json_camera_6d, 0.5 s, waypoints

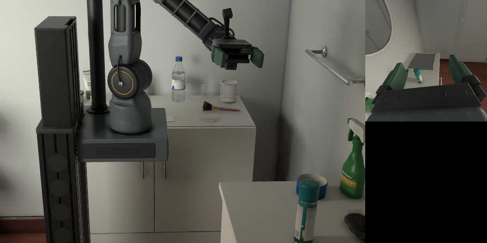R 152 -161 1312, 26 41 -88, -96 2 -27, 94. Camera 728, 2 -94 -35
{"arm": {"position": [0.152, -0.161, 1.312], "rotation": [0.094, -0.913, -0.397, -0.962, 0.019, -0.273], "gripper": 0.094}}

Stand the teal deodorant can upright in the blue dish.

{"arm": {"position": [0.163, -0.143, 1.307], "rotation": [0.104, -0.892, -0.440, -0.961, 0.023, -0.275], "gripper": 0.094}}
